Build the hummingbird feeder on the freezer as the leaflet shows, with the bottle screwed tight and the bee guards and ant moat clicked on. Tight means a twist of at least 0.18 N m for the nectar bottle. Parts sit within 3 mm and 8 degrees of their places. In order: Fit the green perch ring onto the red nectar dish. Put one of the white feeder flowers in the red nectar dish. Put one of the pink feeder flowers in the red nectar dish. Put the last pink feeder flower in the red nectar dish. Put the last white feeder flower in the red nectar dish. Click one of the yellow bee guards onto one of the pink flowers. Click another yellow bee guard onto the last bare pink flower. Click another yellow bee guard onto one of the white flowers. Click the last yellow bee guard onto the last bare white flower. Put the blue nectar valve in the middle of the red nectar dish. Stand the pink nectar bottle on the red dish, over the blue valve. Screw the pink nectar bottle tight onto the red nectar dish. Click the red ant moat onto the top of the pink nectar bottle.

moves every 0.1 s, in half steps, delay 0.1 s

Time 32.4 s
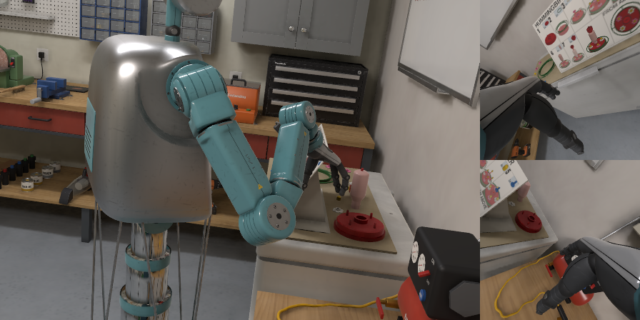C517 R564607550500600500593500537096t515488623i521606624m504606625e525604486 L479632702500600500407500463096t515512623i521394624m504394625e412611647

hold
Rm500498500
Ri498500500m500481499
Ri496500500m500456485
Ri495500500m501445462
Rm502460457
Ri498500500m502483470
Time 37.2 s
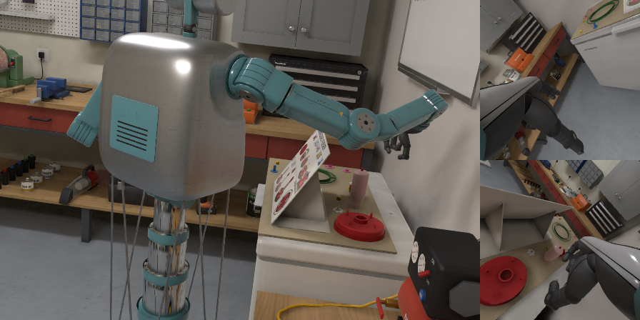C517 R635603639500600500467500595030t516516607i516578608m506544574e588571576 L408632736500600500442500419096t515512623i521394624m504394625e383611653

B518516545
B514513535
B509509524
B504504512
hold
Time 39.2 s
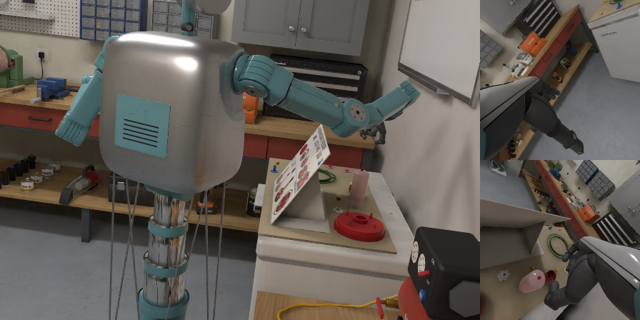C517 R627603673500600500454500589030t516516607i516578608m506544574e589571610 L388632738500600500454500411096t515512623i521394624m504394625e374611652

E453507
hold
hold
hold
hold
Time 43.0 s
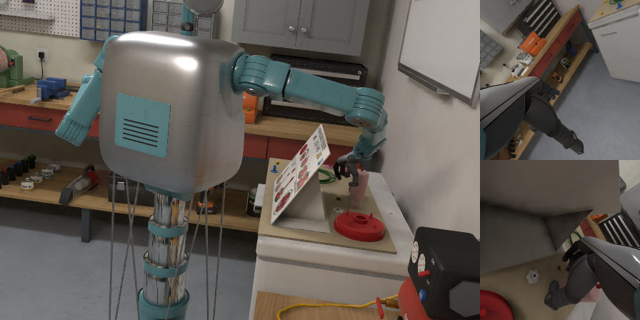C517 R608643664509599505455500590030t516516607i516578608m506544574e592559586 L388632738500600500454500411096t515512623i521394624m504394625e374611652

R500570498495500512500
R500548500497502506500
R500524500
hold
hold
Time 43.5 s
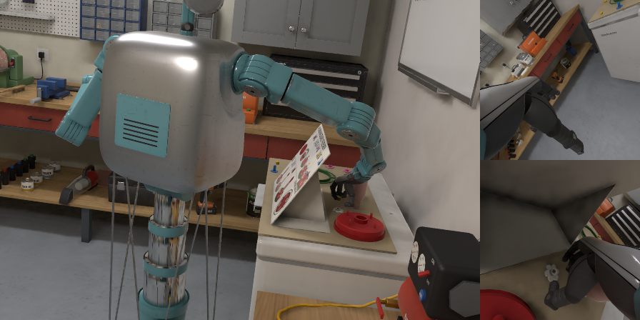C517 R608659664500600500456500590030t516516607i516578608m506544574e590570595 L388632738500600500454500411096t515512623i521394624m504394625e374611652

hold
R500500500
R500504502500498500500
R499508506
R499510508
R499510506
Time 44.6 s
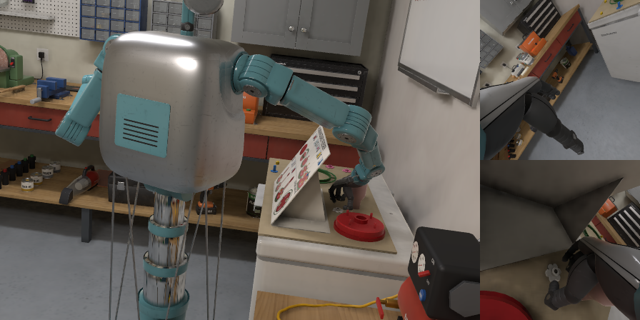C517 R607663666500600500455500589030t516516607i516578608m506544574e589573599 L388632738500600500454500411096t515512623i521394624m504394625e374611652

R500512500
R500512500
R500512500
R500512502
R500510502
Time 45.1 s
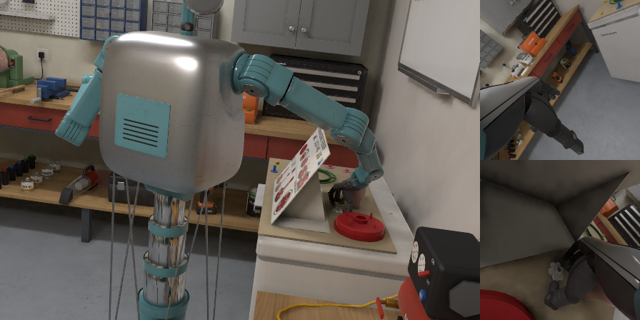C517 R607666666500600500455500589030t516516607i516578608m506544574e588575600 L388632738500600500454500411096t515512623i521394624m504394625e374611652

R500510500
R500512500
R500512500
R500500500
hold
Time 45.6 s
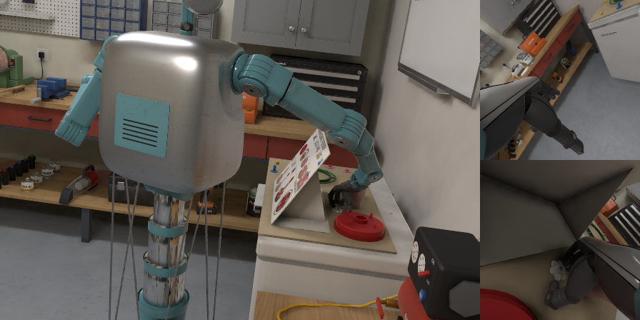C517 R607668666500600500455500589030t516516607i516578607m506544574e587577602 L388632737500600500454500411096t515512623i521394624m504394625e374611652

hold
R498500500
hold
hold
Rt499500500 Lm500501500
Li498500500m500515500
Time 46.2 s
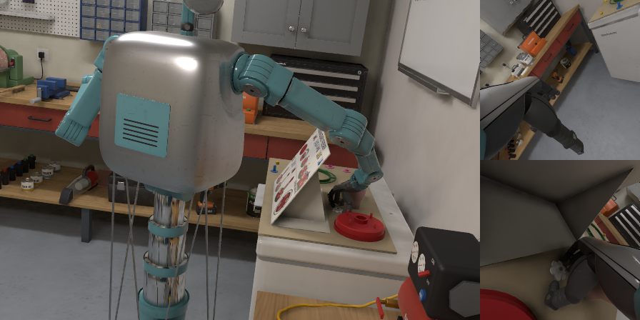C517 R607667666500600500455500589030t516516607i516578608m506544574e587577601 L388632738500600500454500411096t515512623i521394624m504394625e374611652

Rt499499500 Li496500500m500547485
Li495500500m501554465
Lm502540454
Li498500500m502517465
Lm501505483
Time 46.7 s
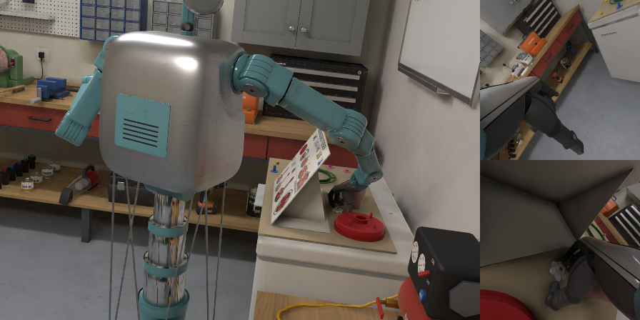C517 R607667666500600500455500589031t515515607i516578608m506544574e587577601 L388632738500600500454500411073t515512623i516395624m505451592e374611652

Rt501500500
hold
Rt501505499i500495500 L500490500t500495501i500505501
R500500500500498500500 L502474502t500489501i500511501
R500494500t501505499i501495500 L502450504500502500500t500488501i500512501
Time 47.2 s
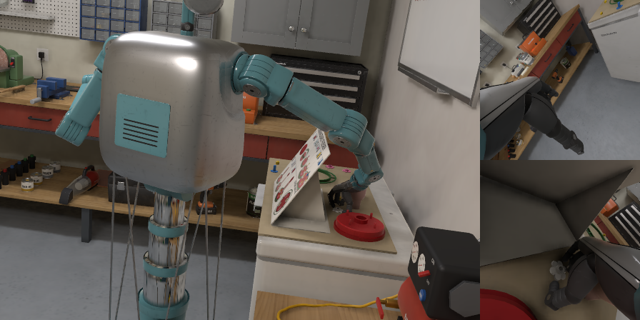C517 R607667666500600500455500589029t516516607i516577608m506544574e587577601 L388631737500600500454500411069t515511623i516396624m506456575e374611652

R500484500t501504500i501495500 L502426504502506500500t500489499i500513495
R500470500500500498500i500495500 L504410504502514498500t500490494i500513487
R500452500502500496500i500495500 L503402506502522498500t500488486i500513483
R500432500505500490500t500501500i501495500 L505398507502528498500t500489484i500509488e452452562
R500414500510500483500t500503500i501495500 L507398509502532496500t500493490i500503495e442436557
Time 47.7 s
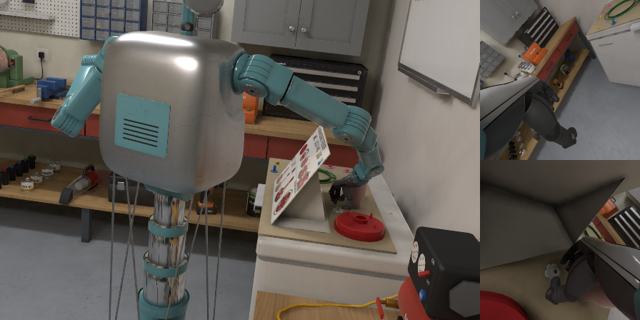C517 R607661666501600501454500589018t517523606i517569608m506543574e589572598 L389611739501600502445502416037t516491618i516420613m506456575e367605663

R500400500512498477500t500504500i500495500 L513398511502530496500t500495494i500502499e437420550
R502394500512498475500t500504500i500495500 L523400514502524496500t500498498i500501499m500500499e451420556
R510394505510498483500t500504500i500495500 L534404519502516496500t500500499i500501500e468428561
R517396510502500496500t501504500i501495500 L548410527502506498500t500499500
R531398517495500508500t501504500i501495500 L561424532500492500500
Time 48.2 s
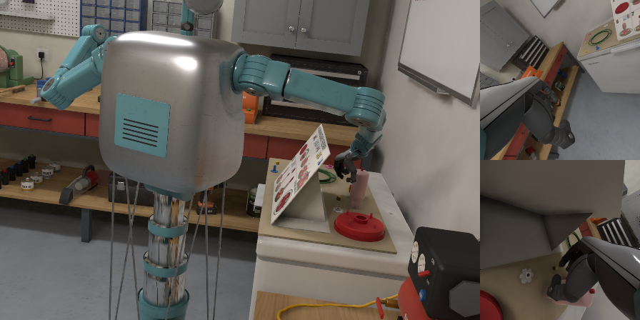C517 R609635667520597510453500588010t517527607i518561608m506543574e592556582 L394584742504600504427505432027t516483607i516425607m506456574e354585678

R544404520490502519500t501504500i501495500 L575442537500480500500
R552414525488502525500t500504500i500495500 L581462540498472500500m500500501
R556422529488502523500t500504500i500495500 L583480540498466500500
R548438527490500517500t500504500i501496500e505488579 L575494537500464500500
R535456517495500510500t500504500 L563506532500466500500e503312508
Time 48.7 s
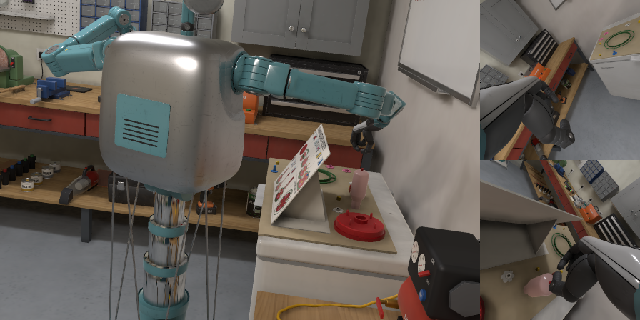C517 R620610672505600502454500589000t518534607i519554608m506543574e594552592 L414570752502600503441503419026t516482607i516425608m506457574e349558692

R523470510498500504500t500504500 L559512530498466500500e535318515
R512486505t500504500i500499500 L571520531498466500500
Rt500504500 L579526536498468498500
Rt500505499 L581530538498472498500
Rt500502498i500498498m500500499 L573530533500476498500
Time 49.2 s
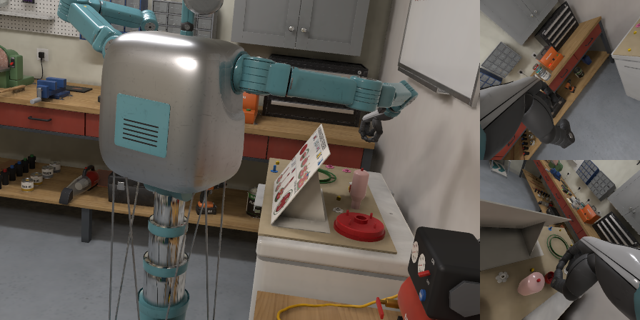C517 R625603675500600500454500589000t518539607i520552608m506543574e594550602 L431573760499600500469500405026t516481607i516425608m506456575e362514699

R500500498t500502498i500497498m500500497 L560526526500484498500
L541520518500492498500
Rm500500497 L519510510
Rm500500497
Rm500500497
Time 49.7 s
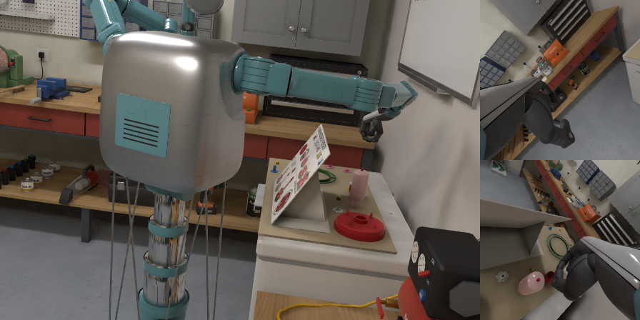C517 R626603675500600500454500589000t518540606i519551608m506544571e594550602 L445579767500600500482500402026t516481607i516425608m506456575e379506709

hold
hold
Rt500501499 Le515480493
Ri500499499 Le527460486
Le534456483
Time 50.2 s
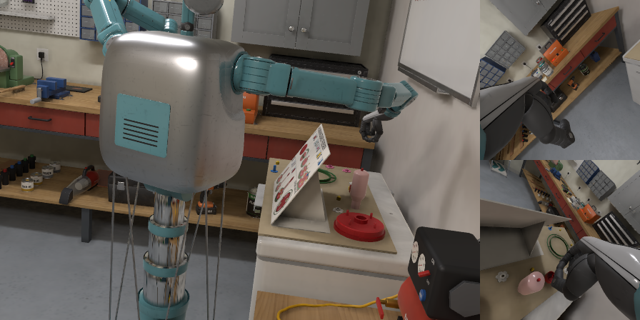C517 R625603675500600500454500589000t517540606i519551608m506544569e594550602 L445579767500600500482500402026t516481607i516425608m506456575e380505708

Le534462485
hold
hold
hold
R488512495t500499500i500501500 L485502489e478508496
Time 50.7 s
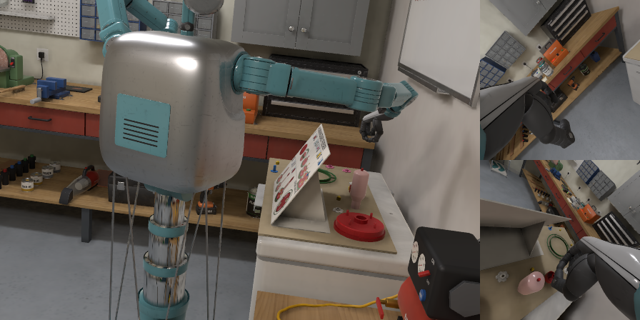C517 R625603675500600500454500589000t517539606i519551608m506544569e594550602 L445578767500600500482500402026t516481607i516425608m506456575e386497705

R475528490502500496500t499490502i498512501m500500502 L468502477500504502500e449520489
R460546480505498490500t497481502i497523501m500499504 L445500465498506502500
R448560475509498485500t498480501i497525500 L430500453498508504500
R446576475512496481500t499485501i498516499m500500504 L421498444495512508500
R450588477512496481500t500493499 L417494438493516511500
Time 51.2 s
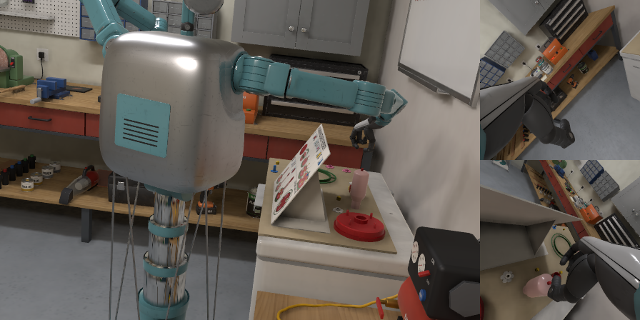C517 R618613672507600503453501588020t515523608i516572609m506543572e594552590 L434579760499600499478499402026t516481607i516425608m506456575e372502700

R461598484507496489500i500501499 L416494436491518513500e420526428
R475602490t501499499 L416494436491520513500e435520424
R488604495497502510500 L418496436491522513500e448508415
R494604497490504519500 L418498436491522513500e462494408
R498598500488504519500 L416502434493524513500
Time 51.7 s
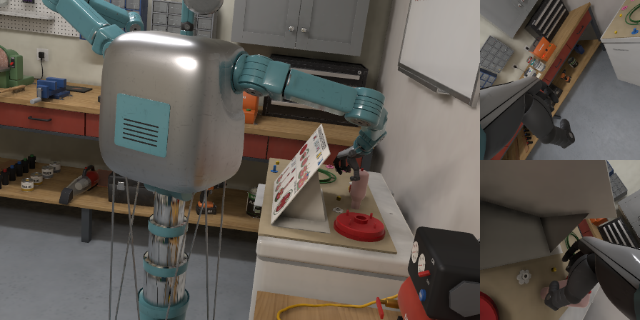C517 R609639668513599508452500588030t516516607i516578607m506543574e592559586 L412577743488599494462490408026t516481607i516425608m506456575e352508680

R500588500490504517500 L416508436495526512500
R498570500495504512500 L415520438497528506500
R498548500 L417534442498528502500
R500524500 L422550451500528498500
R502508500500500500500 L428564459500528496500
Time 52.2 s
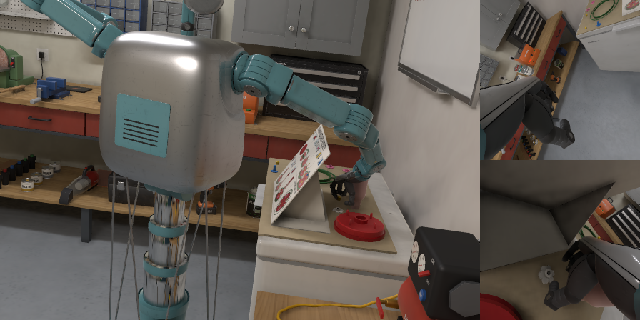C517 R608660667500600501455499589030t516515607i516578607m506543574e589572598 L390582726480598495442484420026t516481607i516425608m506456575e346508653

L437574468501530494500
L444580475499532490500
L451584483499532488500
L457584488499534488500
L461584490499534490500
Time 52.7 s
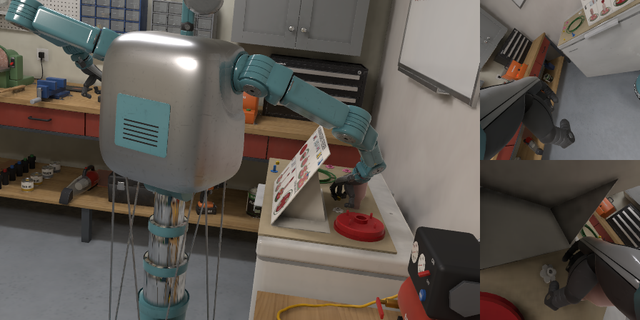C517 R608661667500600501455499589030t516515607i516578607m506543574e589573599 L374601718489599501421491439026t516481607i516425608m506456575e340524642

L463584492497534492500
L466582495497536492500
L468578497499536494500
L472572497498534496500
L476566496498530498500
